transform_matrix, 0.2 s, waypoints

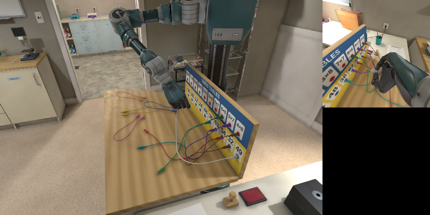R 366 -123 231, -25 43 -87, 86 50 0, 1, tips 17 35 106, 19 56 108, 7 45 63, -10 43 56, -22 42 51. Base. Camera 1070 -38 689, -80 -24 -55, -26 97 -4
matrix: -0.437 0.865 -0.248 0.366 0.751 0.503 0.427 -0.123 0.494 0.000 -0.869 0.231; gripper: 0.001; thumb: 0.017 0.035 0.106; index: 0.019 0.056 0.108; middle: 0.007 0.045 0.063; ring: -0.010 0.043 0.056; little: -0.022 0.042 0.051
base: 0.000 0.000 0.000

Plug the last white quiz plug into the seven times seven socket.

matrix: -0.443 0.861 -0.250 0.369 0.749 0.509 0.424 -0.123 0.492 0.000 -0.870 0.231; gripper: 0.000; thumb: 0.018 0.040 0.104; index: 0.020 0.052 0.105; ring: -0.010 0.042 0.056
base: -0.006 -0.001 0.001
